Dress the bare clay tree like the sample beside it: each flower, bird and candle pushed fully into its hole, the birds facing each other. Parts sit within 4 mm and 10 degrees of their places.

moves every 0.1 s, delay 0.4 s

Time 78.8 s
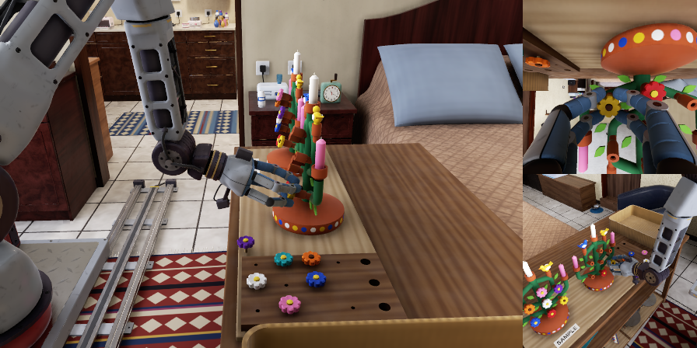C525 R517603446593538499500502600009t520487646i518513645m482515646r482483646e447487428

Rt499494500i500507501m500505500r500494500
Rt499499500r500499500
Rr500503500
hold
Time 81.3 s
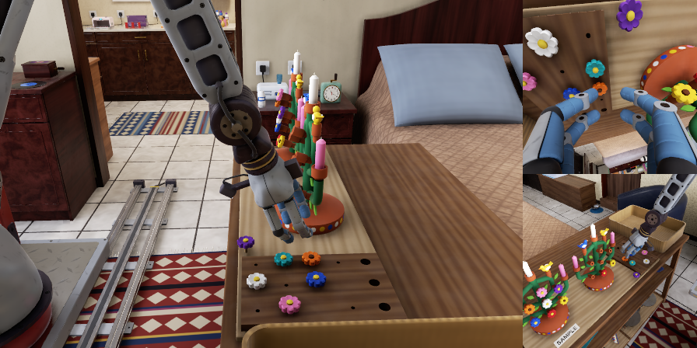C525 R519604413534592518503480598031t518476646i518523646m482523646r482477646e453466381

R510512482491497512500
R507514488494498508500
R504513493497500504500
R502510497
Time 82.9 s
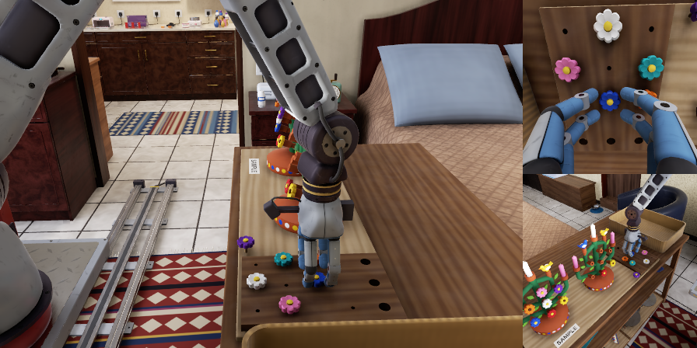C525 R525617398500600500498500600031t518476646i518523646m482523646r482477646e473478382

Rt500501500i500499500r500501500
Rt500505500i500495500m500496500r500504500
Rt500508500i500492500m500492500r500508500
Rt500510500i500489500m500489500r500510500
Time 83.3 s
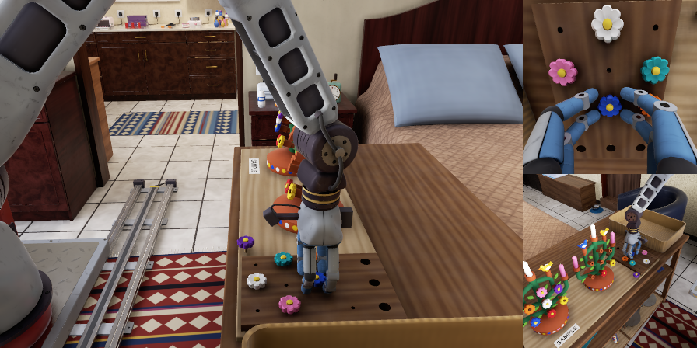C525 R525619398499600500498500600031t518476646i518523646m482523646r482477646e473479382

Rt500501500i500498500m500499500r500501500
Rt500504498i500493497m500493497r500507497
Rt500509496i500487494m500486494r500514494
Rt500513494i500482492m500482492r500519492
R500499500t500511496i500485494m500484494
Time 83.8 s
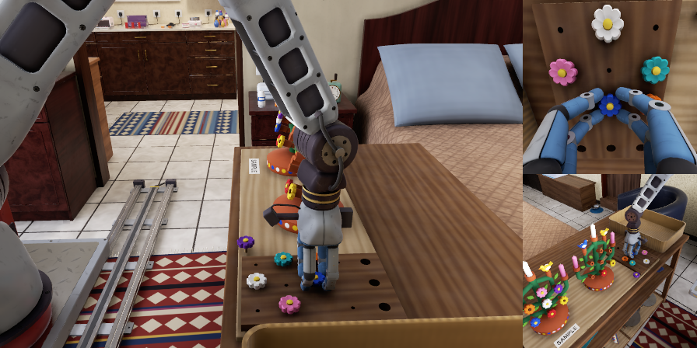C525 R525619398499600500498500600015t518484647i518515647m482517647r482483647e473479382

R500491500
R499482502501500499500
R492475513503499496500
R484475524506499492500
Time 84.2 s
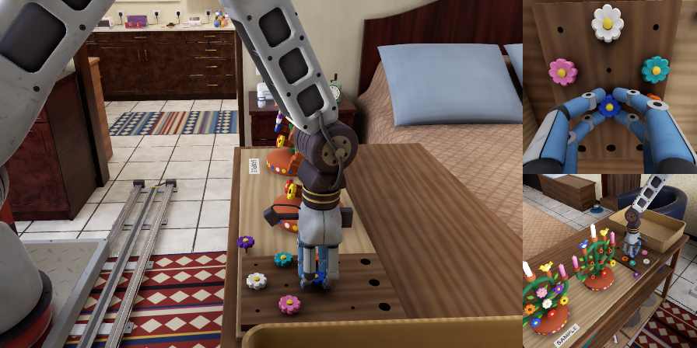C525 R525619398499600500498500600008t519487645i518512645m482513645r482486645e473479382

R479479532510500488500
R478485533511501486500
R479488535511501484500
R479488537509501482500
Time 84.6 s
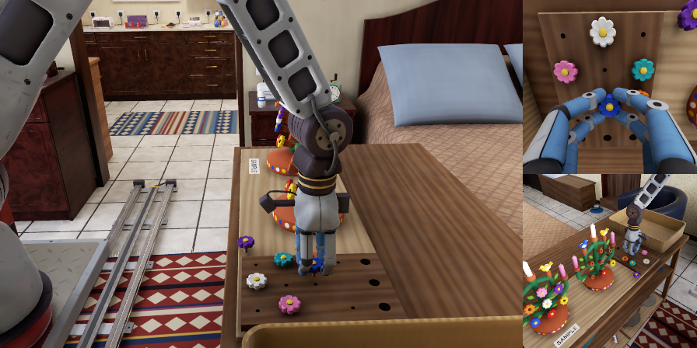C525 R522611403505600504497496600008t519488645i518512645m482513645r482486645e465473382

R481489539507500481500
R481490541505499481500
R484491542503499480500
R486491543500499480500
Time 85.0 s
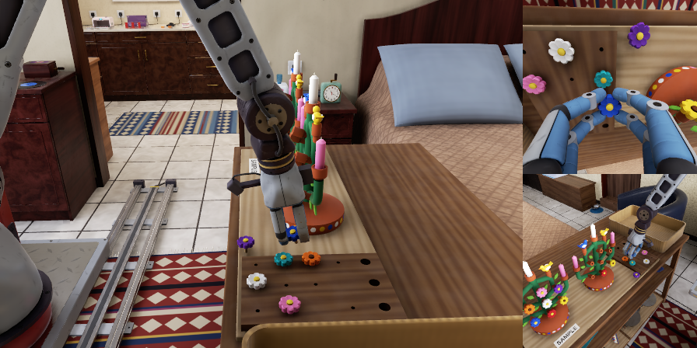C525 R514605418526595518496482598008t519488645i518512645m482513645r482486645e452466384

R489493543499499480500
R490495543498499480500
R492496542497500480500
R494497541495501480500
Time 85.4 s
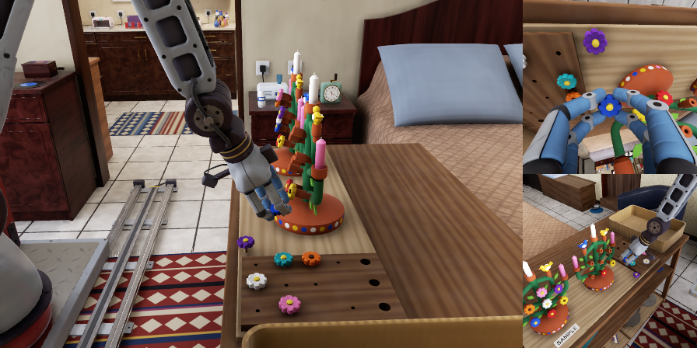C525 R508601435551583522489480597008t519488645i518512645m482513645r482486645e444465393

R496498539495502480500
R497499539495503480500
R498500538495505481500
R499501537495507482500
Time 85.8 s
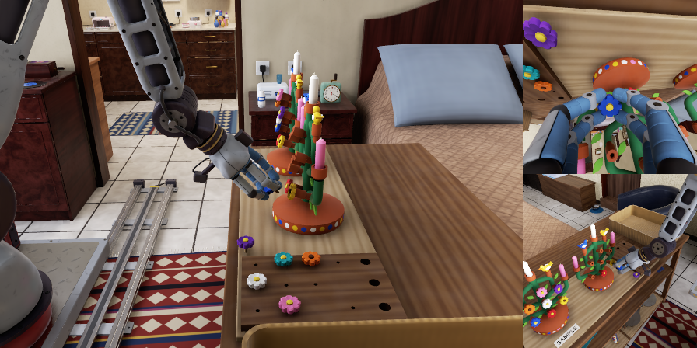C525 R505599452572567519485489598008t519488645i518512645m482513645r482486645e439470409

R501502537497507484500
R504502537499506486500
R507503527501504491500
R510504515
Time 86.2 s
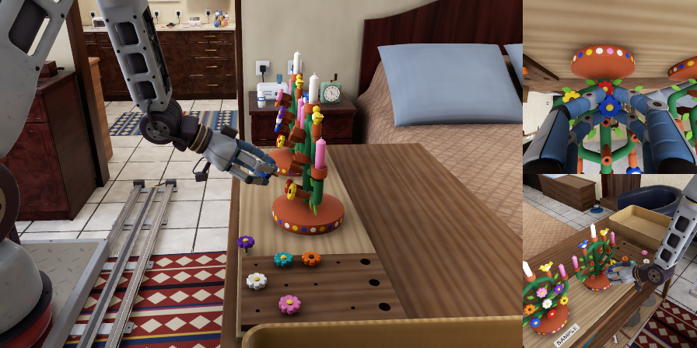C525 R505599467588548509490500600008t519488645i518512645m482513645r482486645e435482428

R510503505501501499500
R508502503
hold
R502501500500499500500
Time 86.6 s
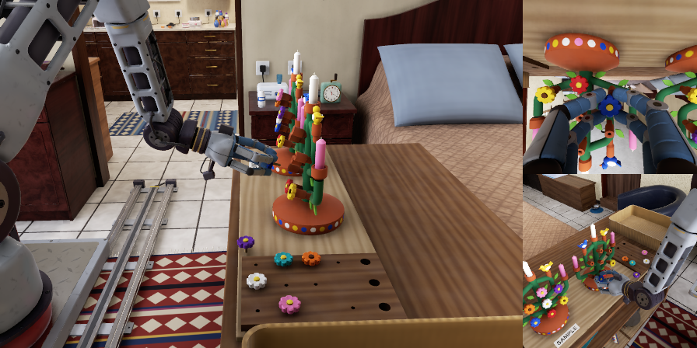C525 R507600477593536502497501600008t519488645i518512645m482513645r482486645e434492438

Rt499504498i501492497m501491496r501510496
Ri501492497m501491496r501510496
Ri501492497m501491496r501510496
R501500500i501492497m501491497r501510496
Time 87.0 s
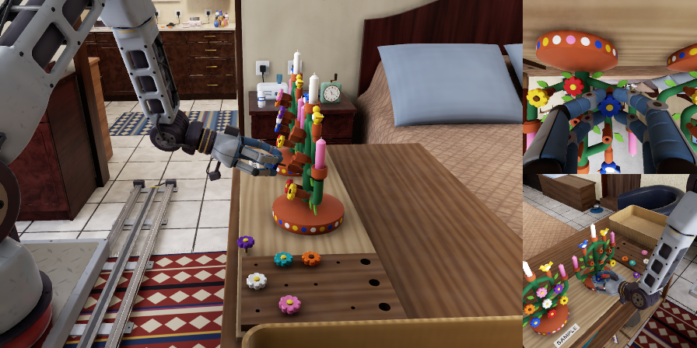C525 R509600478594535502497501600008t519488645i518512645m482513645r482486645e435493438

R503501500
R504502501501499500500
R505503501
R505502500
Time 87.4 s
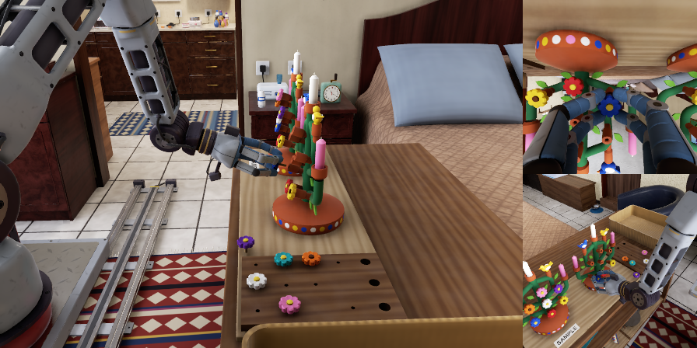C525 R510600478594535503497501600009t518487645i518512645m482514645r482486645e436493438

R505502500
R505501500
R505502500
R505502500i501492497m501491496r501510496
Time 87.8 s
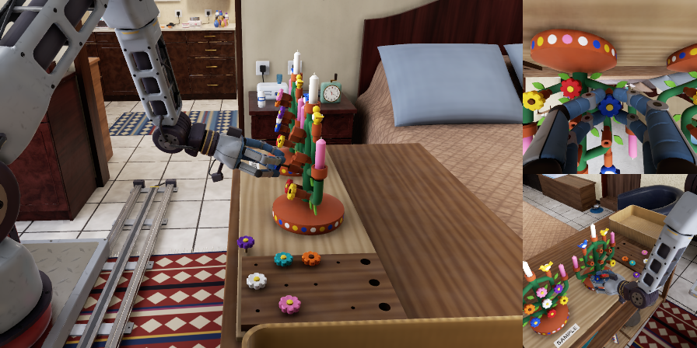C525 R511601478594535504496500600009t518487645i518512645m482514645r482486645e437494438

R505502501
R505501501i501492497m501490496r501510496
R504501500i501493497m501491496r501510496
R504502500i501493497m501491496r501510496
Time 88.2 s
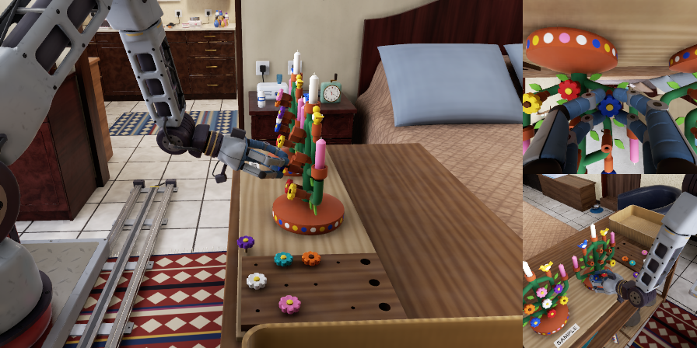C525 R513602478594535504496500600009t518487645i518512645m482514645r482486645e438494438

R505502500i501493497m501491496r501510496
R504502500i501492497m501491496r501510496
Ri501493498m501491497r501511496
Rt500506498i501492497m501490496r501511496
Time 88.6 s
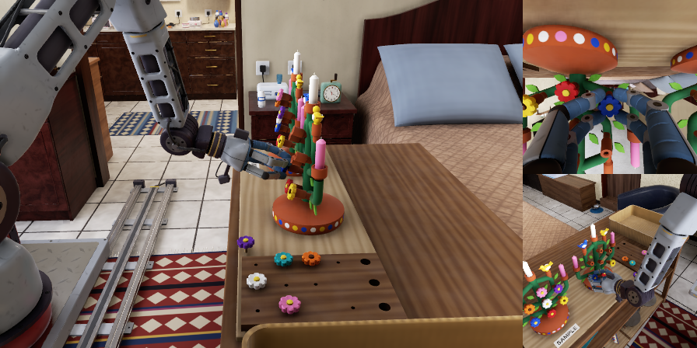C525 R515602478593535504496500600010t518487645i518512645m482514645r482486645e440495439

Rt500507497i501490496m501488495r501513495
Rt500509497i501488495m501486494r501515494
R500500500t499509496i501487495m501485494r501516493
Ri501487495m501485494r501516493
Ri501487495m501485494r501516493
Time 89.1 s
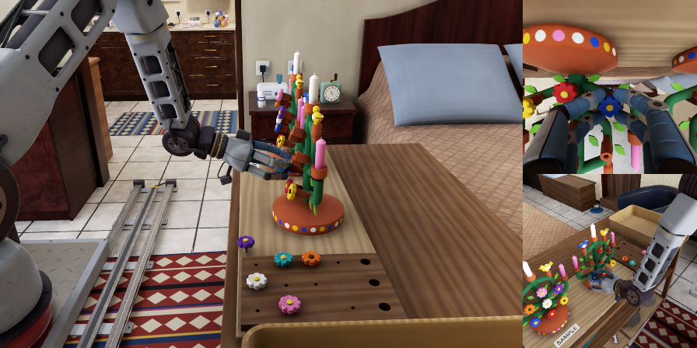C525 R516603478594535504496500600009t519487645i518512645m482514645r482486645e440495439

Ri501487495m501485494r501516494
Rt499507497i501489496m501487495r501514495
Rt500503499i501495498m500495498r500506498
Rt500499500i500500499m500500499r500500499
Ri500501500m500501500r500499500
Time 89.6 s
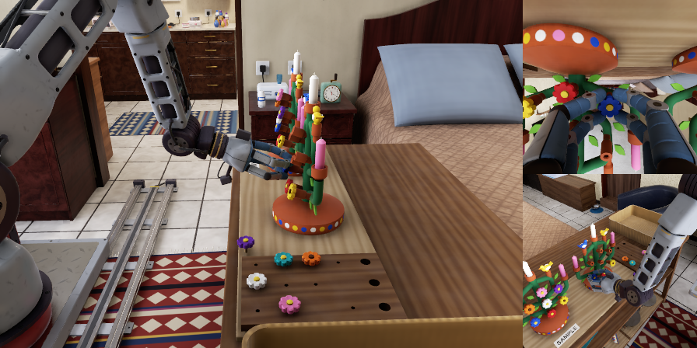C525 R516603478594535504496500600009t518487645i518512645m482514645r482486645e440495439

Rt500499500
Ri500501500m500501500r500499500
Rt500498500i500502500m500502500r500498500
Rt500495500i500505500m500504500r500496500
Rm500504500r500496500
Rt499496500
Ri500503500
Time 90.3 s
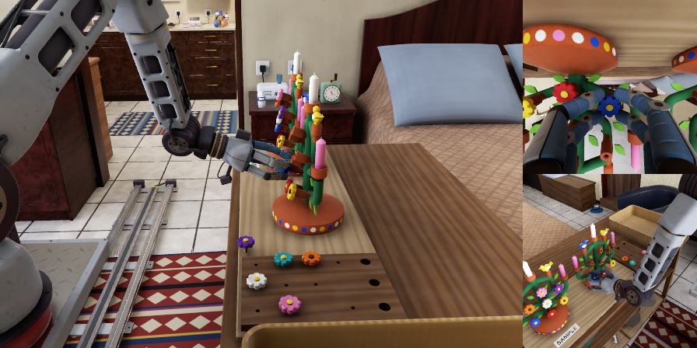C525 R516603478594535504496500600012t519486645i518514645m482515645r482484645e440495439

R493497500t500498501i500503501m500502501r500499501
R484494498499500501500t500498501i500503501m500502501r500499501
R480493486499498504500i500503501m500502501r500498501
R482496470499495509500t500498501i500503501m500503501r500498501
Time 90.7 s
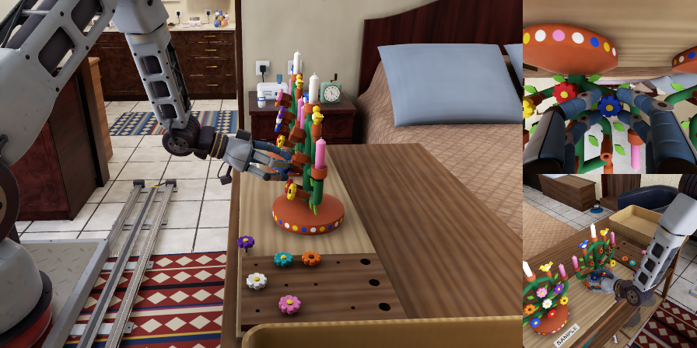C525 R516603478594535504496500600022t518481645i518518645m482519645r482480645e440495439

R488499461500493514500
R492501462502492517500
R495502464504493518500t500499500r500499500
R495502464505495519500
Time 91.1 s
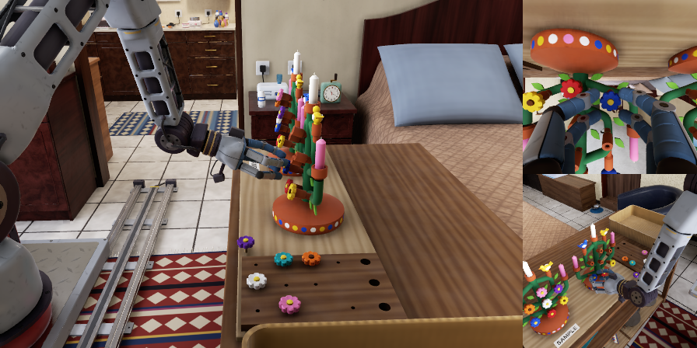C525 R510601475592538505494501600027t518479646i518521646m482521646r482478646e437489434

R496502463504497519500
R497503462504498520500
R497504461503498520500
R497504460503499520500
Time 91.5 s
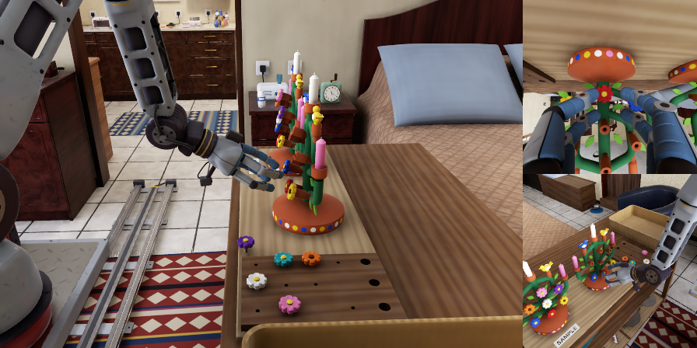C525 R506602460580558516484494599030t518477647i518523647m482523647r482477647e439476418

R496504460502501520500
R497504459500502520500
R497504458498501520500
R497505459497501519500
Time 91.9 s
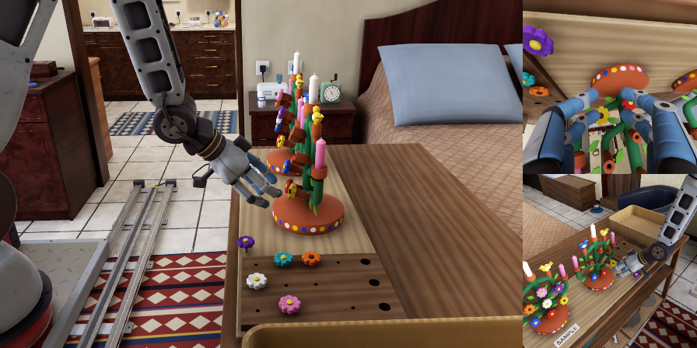C525 R504603445561576522483485597030t518477647i518523647m482523647r482477647e443468401

R497505470498501515500
R498504481498501510500
R499504486497500506500
R500503487497500505500
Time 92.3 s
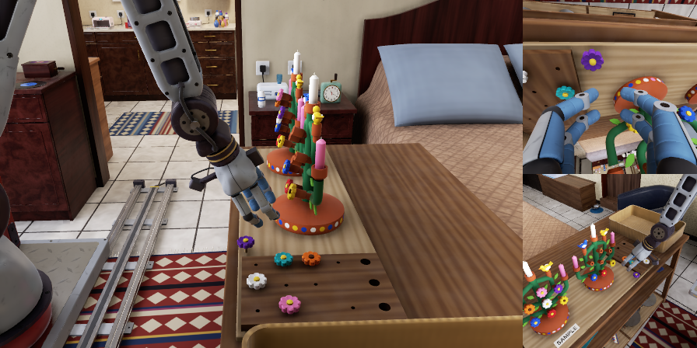C525 R502605428539590522490481598030t518477647i518523647m482523647r482477647e445464388

R500502488496501505500
R500502488497501505500
R499503488497500505500
R499504481495500508500
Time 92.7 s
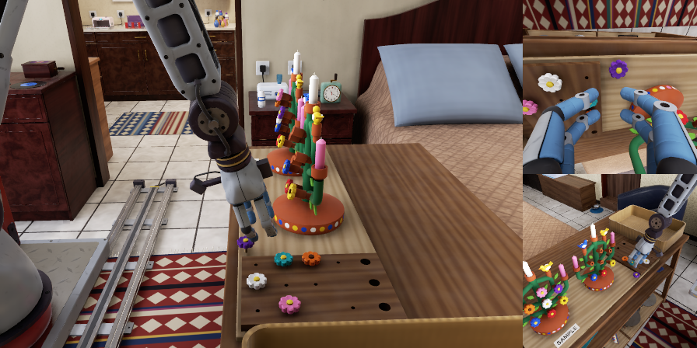C525 R501606420526595519493482598030t518477647i518523647m482523647r482477647e447464385

R498505472492500512500
R499506465490501514500
R498507465490501513500
R499509473493502509500
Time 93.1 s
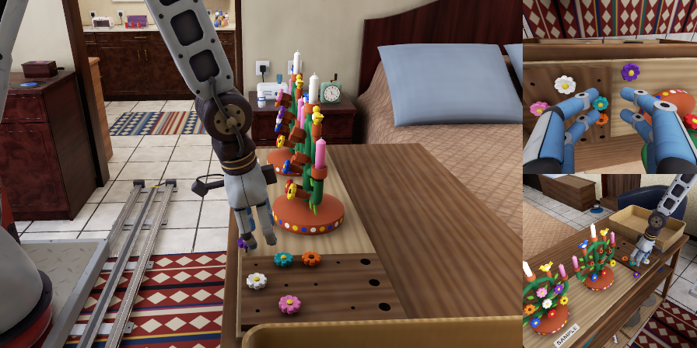C525 R501607415520597515494486599030t518477647i518523647m482523647r482477647e449464383

R499511483496502505500
R499510493
R499508498
R500505500
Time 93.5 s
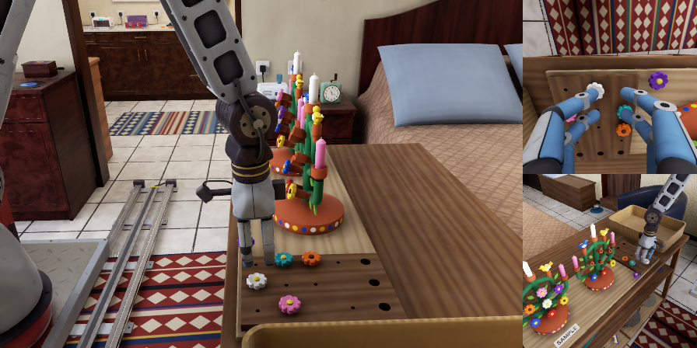C525 R499610401502600502497498600030t518477647i518523647m482523647r482477647e455466381

hold
hold
hold
R499507500
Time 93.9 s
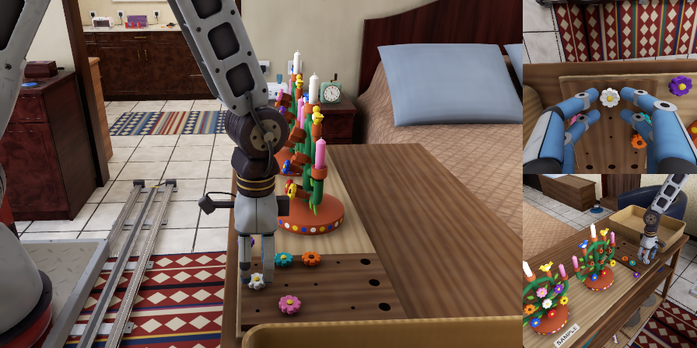C525 R499614398499600500498500600030t518477647i518523647m482523647r482477647e458468381

R499513500501500500500
R499514500
R500510500
hold
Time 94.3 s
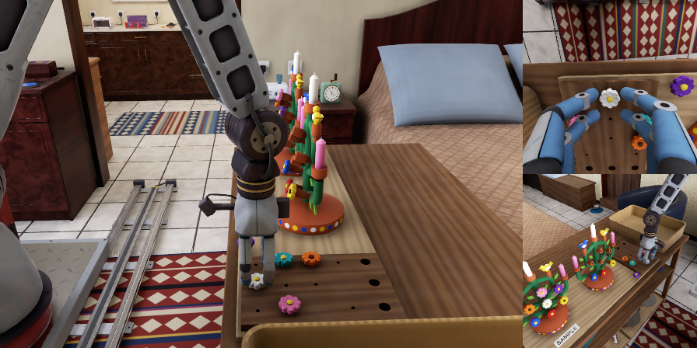C525 R499615398500600500498500600030t518477647i518523647m482523647r482477647e458469382

hold
hold
R500500500t500503500i500497500m500496500r500504500
Rt500507500i500493500m500493500r500507500
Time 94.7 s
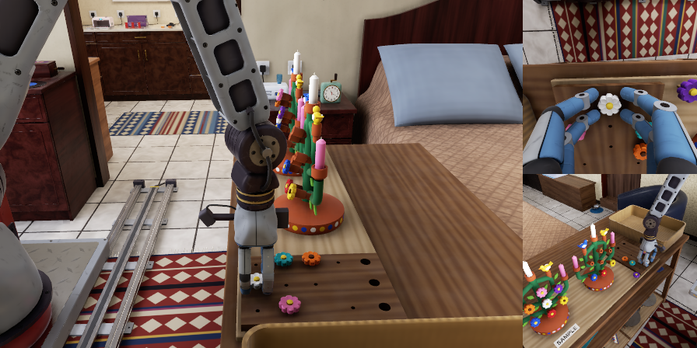C525 R499620398499600501498499600030t518477647i518523647m482523647r482477647e462471383

Rt500510500i500490500m500490500r500510500
Rt500506500i500495500m500495500r500505500
Rt500504499i500493498m500492498r500508498
Rt500508496i500488494m500486494r500513494
Rt500512494i500481491m500480491r500520491
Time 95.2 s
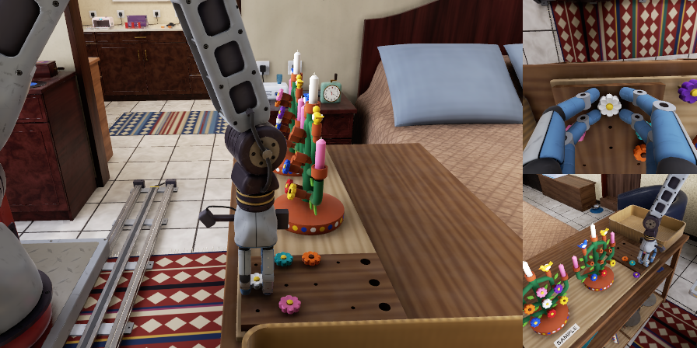C525 R499619398499600501498499600022t518481647i518519647m482519647r482481647e462471383

Ri500483493m500482492r500518492
R500495500i500485494m500485493
R500487500i500486494
R501479505502500497500
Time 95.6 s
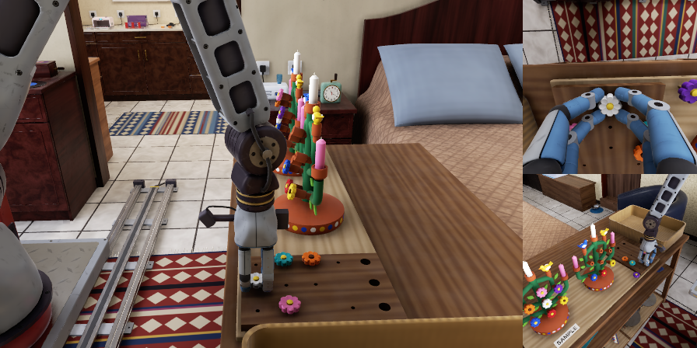C525 R499619398499600501498499600011t519486646i518513645m482513646r482486646e462471383

R504475514505500493500
R505476522507500489500
R505481525509501486500
R505485527510502484500
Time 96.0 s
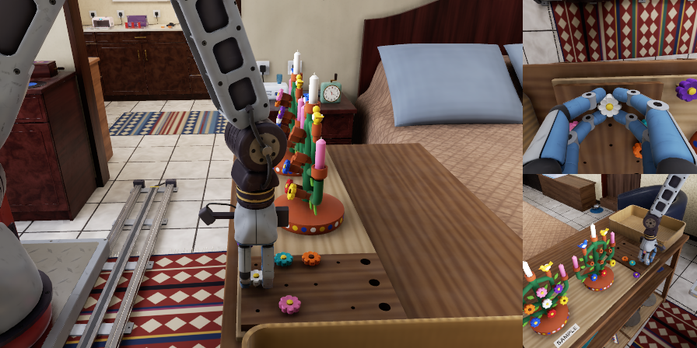C525 R499616398500600501499499600009t519487645i518512645m482512645r482487645e458468381

R505487528510502482500
R505487530508502482500
R505487531506501481500
R504486533504500481500
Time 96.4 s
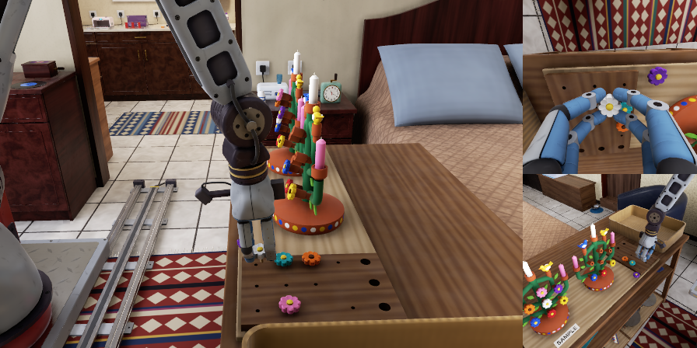C525 R501607407516598511498489599009t519487645i518512645m482512645r482487645e448463381

R503486533502500480500
R503486534500500480500
R503488534499500480500
R502489534497500480500
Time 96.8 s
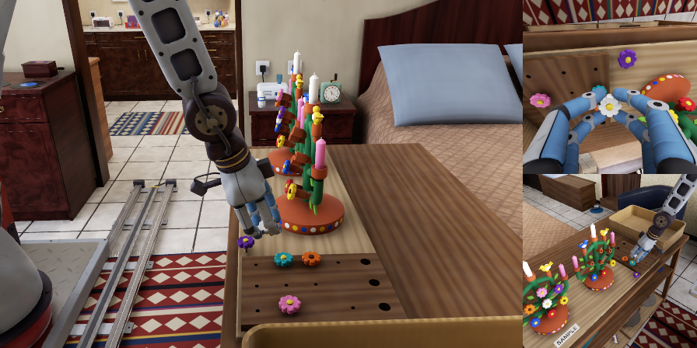C525 R504602419541589520496480598009t519487645i518512645m482512645r482487645e442462385

R501489533496500480500
R500489533495501481500
R500489533495502481500
R499491532494503481500
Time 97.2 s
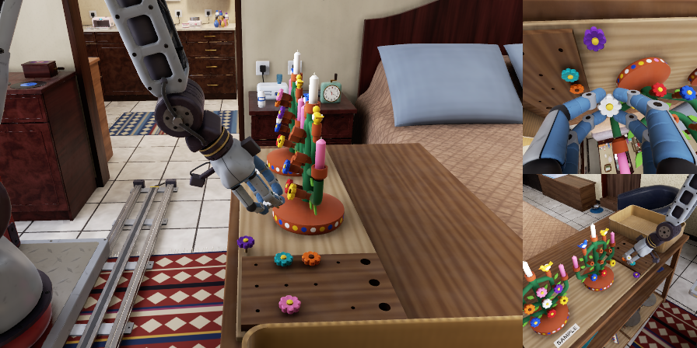C525 R506597433563575520491482598009t519487645i518512645m482512645r482487645e439464395

R498491532493504482500
R498491532494505483500
R498491532496505485500
R501494527498504489500
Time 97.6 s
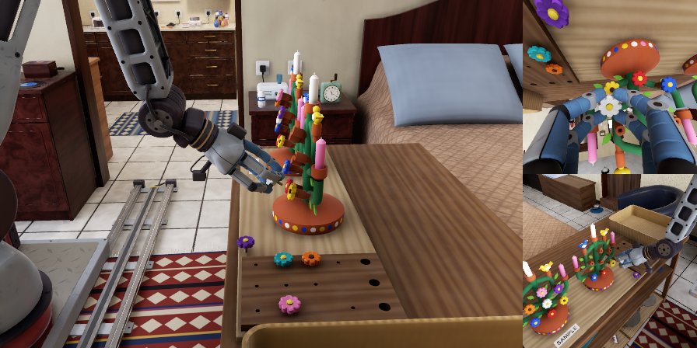C525 R507592446581557513489492599009t519487645i518512645m482512645r482487645e436470410

R506498518500502494500
R510501508501501498500
R509503503
R505502501
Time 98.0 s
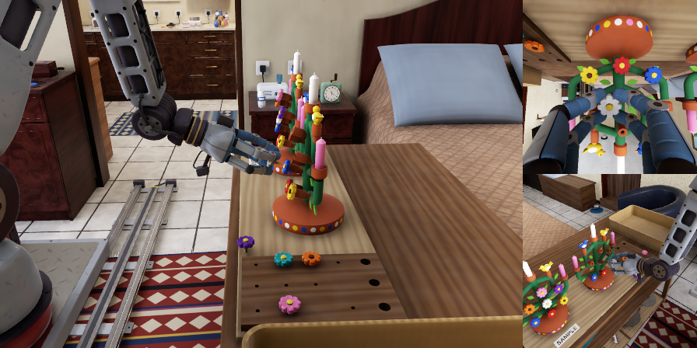C525 R506588459592539504495501600009t519487645i518512645m482512645r482487645e433477423

R502501500i501486495m501485494r501517493
hold
hold
R501500500
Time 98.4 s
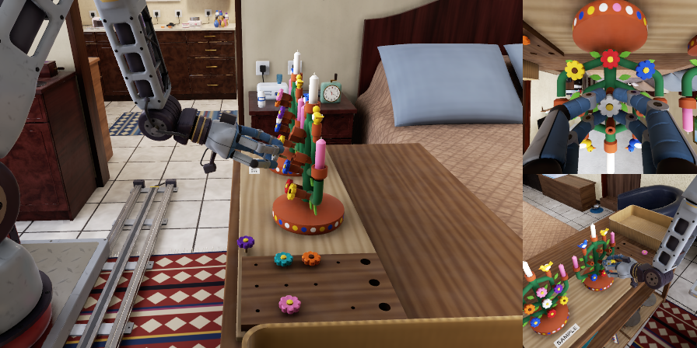C525 R509588462593536502497501600009t519487645i518512645m482512645r482487645e435480425

R503501501500500501500
R505501501500500502500i501486494m501485493r501517493
R506501501500500502500i501486494m501485493r501517493
R506501500i501486494m501485493r501517493
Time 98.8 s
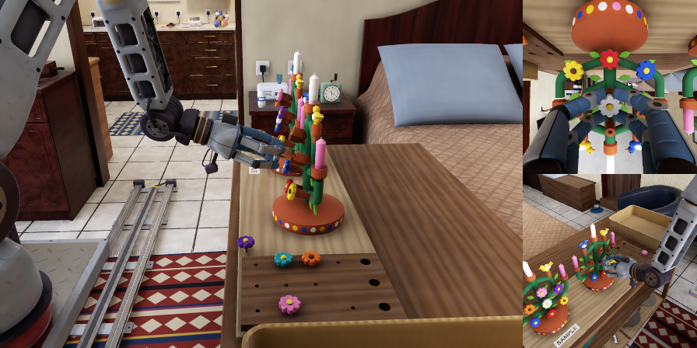C525 R510588462593536503497501600009t519487645i518512645m482512645r482487645e435480425

R505502500i501486494m501485493r501517492
R505502500i501486494m501485493r501517492
R505502501i501486494m501485493r501517492
R505502500i501486494m501485493r501516493
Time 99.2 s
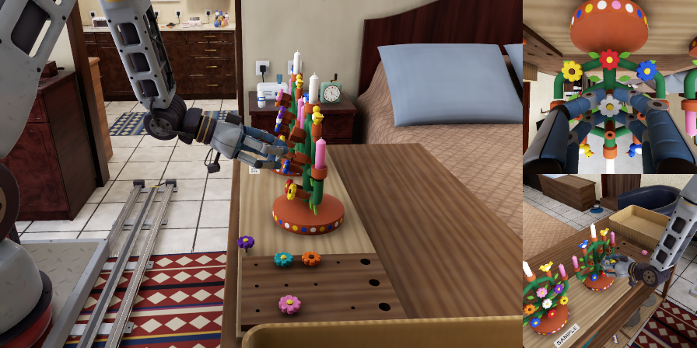C525 R512589462593538503497501600009t519487645i518512645m482512645r482487645e436480424

R504502500i501486494m501485493r501516493
R505502500i501486494m501485493r501516493
R505502500i501486494m501485493r501516492
R505502500i501486494m501485493r501516492
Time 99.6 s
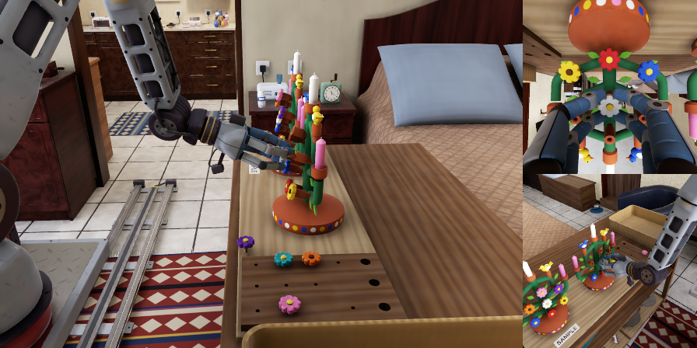C525 R514589462593538503497501600009t519487645i518512645m482512645r482487645e438480425

R504502500i502486494m502485493r502516493
R505502500i502486494m502485493r502516493
Ri502486494m502485493r502516493
R500500500t499509496i502486494m502485494r502516493
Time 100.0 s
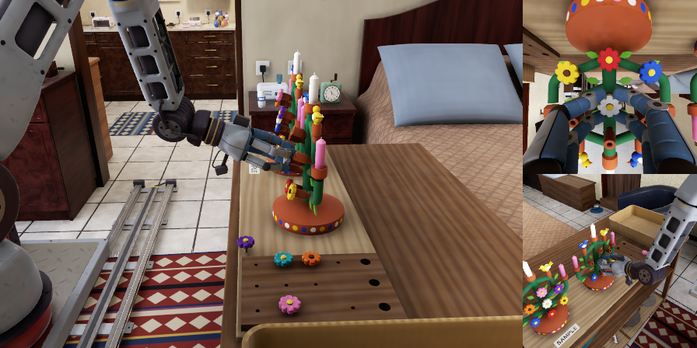C525 R516590462593538503497501600009t519487645i518512645m482512645r482487645e439481425

Ri502487494m502486494r502517493
Ri502486494m502485494r502517493
Ri502486494m502485493r502516493
Ri502486494m502485493r502516493
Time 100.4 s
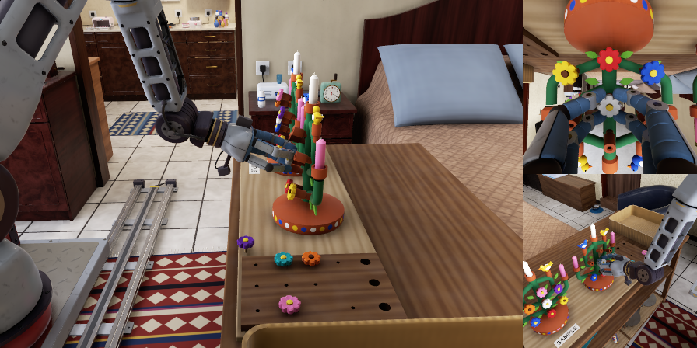C525 R517590462593538503497501600009t519487645i518512645m482512645r482487645e439481425

Ri502486494m502485493r502517493
Ri502487495m502486494r502516493
Rt499504498i501494497m501493497r501508497
Rt500499500i500499500m500500501r500500501
Ri500501500m500501500r500499500
hold
R501501500t500499500i500501500m500501499r500500499
Ri500501500m500501500r500499500
Rt500494500i500506500m500506500r500495500
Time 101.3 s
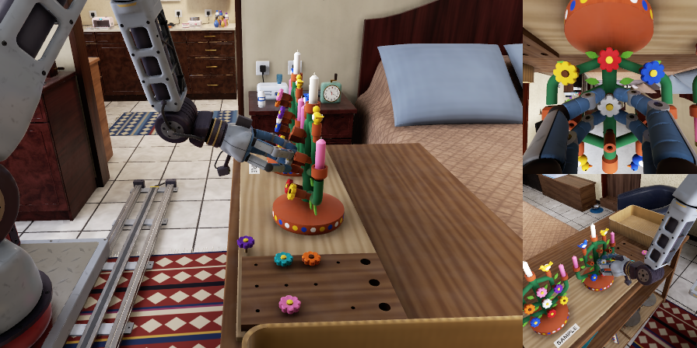C525 R516590462593538503497501600012t519486645i518513645m482514646r482485646e439481425

Rt499492501i500508501m500509501r500492501
Rt499492501i500509501m500510501r500491501
Rt500497501i500505501m500505501r500495501
R494497500i500501501m500501501r500499501
R484493500r500501500
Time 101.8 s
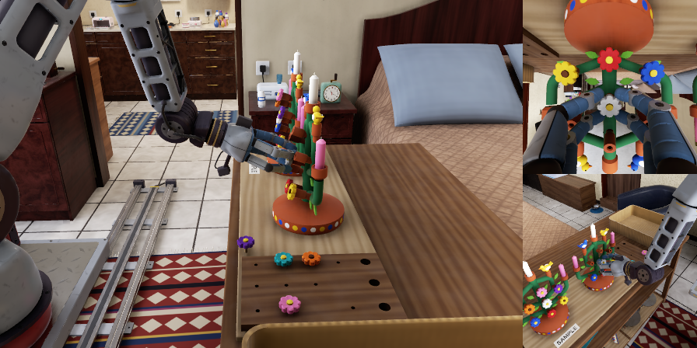C525 R517590462593538503497501600019t519482645i518517645m482517645r482483646e439481425

R478494494498496503500m500499500
R479501486494491508500i500501500r500500499
R485505481492486512500t500499500m500501500r500499500
R489507482491484513500m500501500
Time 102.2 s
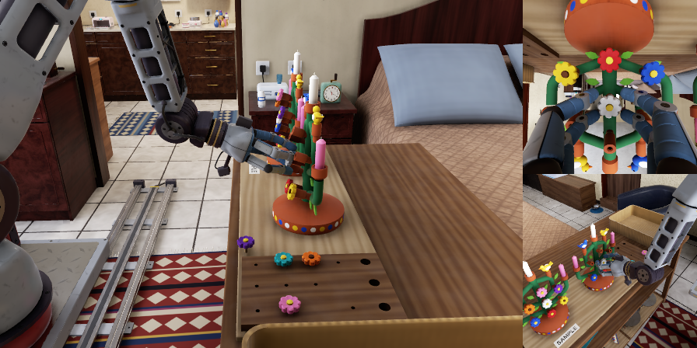C525 R515590462593538503497501600030t519477646i518523647m482523647r482477647e438480425

R492507483492484514500
R492507484492484514500
R492507483491483514500
R492508482491483513500
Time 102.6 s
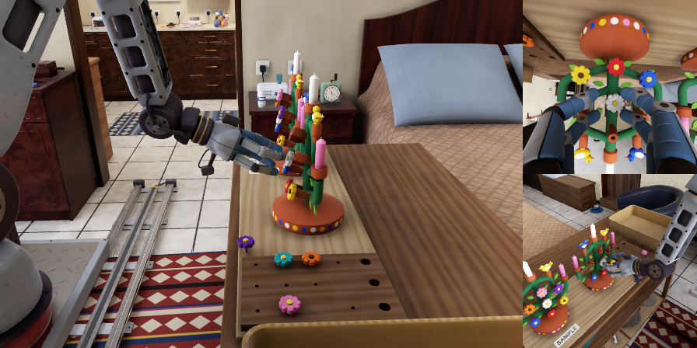C525 R507590457587548512482507598030t519477646i518523647m482523647r482477646e435473415

R492508482491483513500
R492509483490482513500
R492509483490481513500
R493509483489481513500
